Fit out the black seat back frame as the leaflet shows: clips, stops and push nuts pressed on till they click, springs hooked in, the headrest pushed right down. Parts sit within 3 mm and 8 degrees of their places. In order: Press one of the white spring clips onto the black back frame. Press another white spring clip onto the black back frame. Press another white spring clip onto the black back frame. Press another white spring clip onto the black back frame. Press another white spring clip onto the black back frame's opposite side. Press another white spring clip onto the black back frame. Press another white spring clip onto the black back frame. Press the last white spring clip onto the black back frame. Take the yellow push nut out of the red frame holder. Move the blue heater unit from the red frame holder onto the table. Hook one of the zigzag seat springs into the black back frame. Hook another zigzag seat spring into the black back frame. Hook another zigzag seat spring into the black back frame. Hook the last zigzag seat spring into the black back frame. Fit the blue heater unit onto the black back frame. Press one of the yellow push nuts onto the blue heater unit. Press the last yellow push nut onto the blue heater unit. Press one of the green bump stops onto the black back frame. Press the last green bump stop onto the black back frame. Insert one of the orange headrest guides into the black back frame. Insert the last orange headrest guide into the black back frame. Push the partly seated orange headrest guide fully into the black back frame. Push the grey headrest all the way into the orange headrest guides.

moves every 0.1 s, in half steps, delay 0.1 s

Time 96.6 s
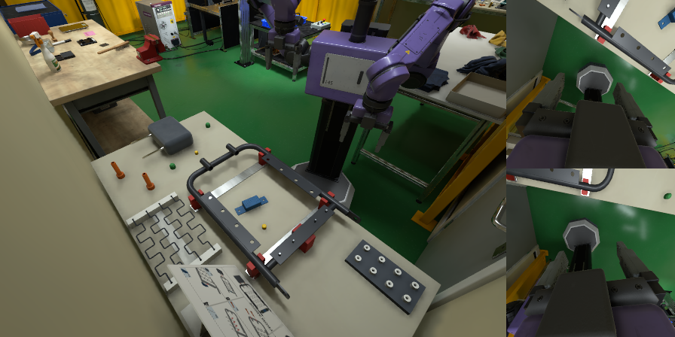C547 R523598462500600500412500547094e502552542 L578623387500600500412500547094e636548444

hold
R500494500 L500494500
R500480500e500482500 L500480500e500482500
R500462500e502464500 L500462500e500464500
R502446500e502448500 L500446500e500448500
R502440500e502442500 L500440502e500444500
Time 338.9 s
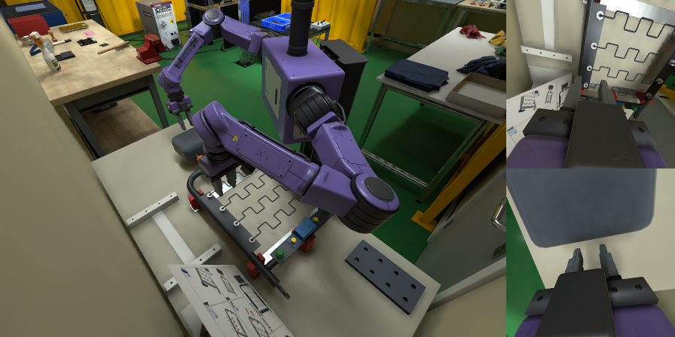C547 R422665468518596481425500434033e455581544 L479629348499600502574500567033e553599315

R500500498
R500500498
hold
L500500500500500500500
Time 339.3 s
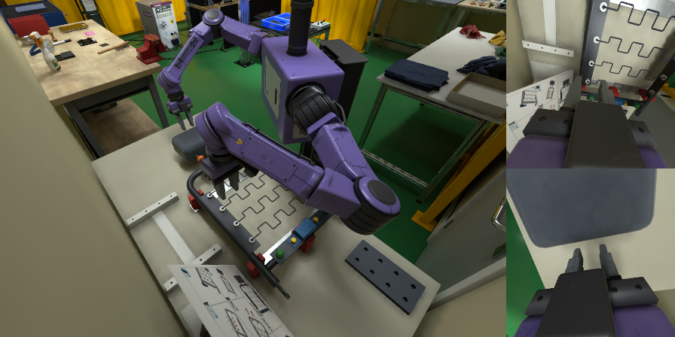C547 R422665468518596481425500434033e455580544 L480629347500600500574500567033e553599315

R505500494
R511500487
R520500478
R525500473
R530500469
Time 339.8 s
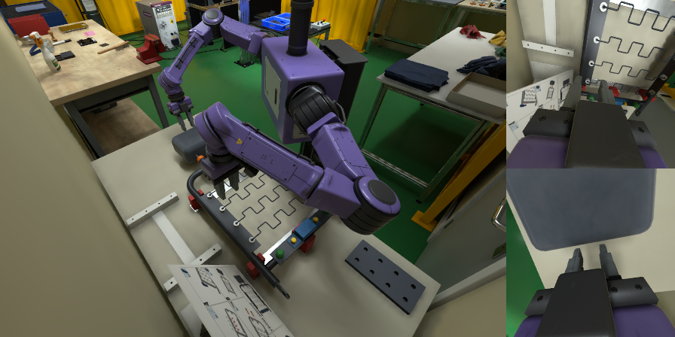C547 R423665466518596481425500434033e454580543 L480629347500600500574500567033e553599315

R532500465
R532500463e493502489
R532500465e493500487
R525500473e495502491 L502500498
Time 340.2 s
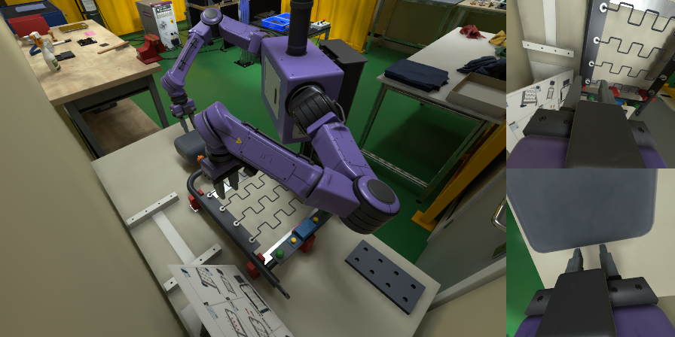C547 R427665462517597481425500433033e453579541 L480629347500600500574500567033e553599315

R516500482
hold
R509500489498500500500
hold
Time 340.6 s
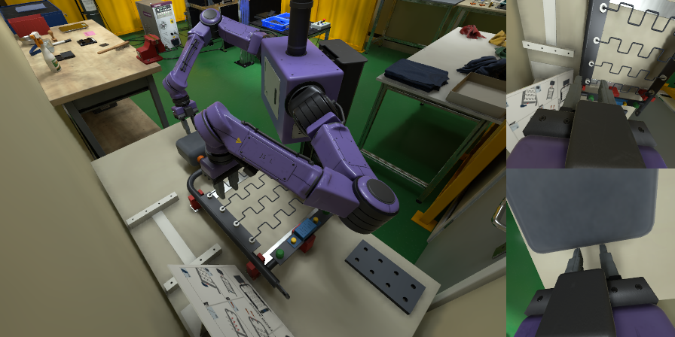C547 R429665459517597481425500434033e452579539 L480629347500600500574500567033e553600315

hold
R511498491
R509498493 L502500496500500500540
R500496502 L502500496500500500540
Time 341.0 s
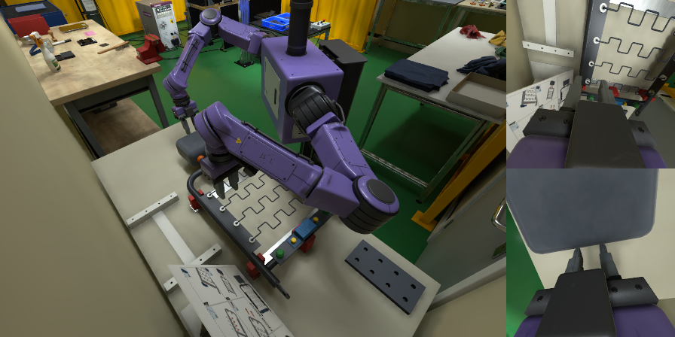C547 R429665459516597481425500434033e452579539 L480629347500600500574500567033e553600315

R489492513 L504500496500500500540
R477478528 L502500498500500500521
R465460541498502500540 L502500500
R465426543500502500540 L498500504
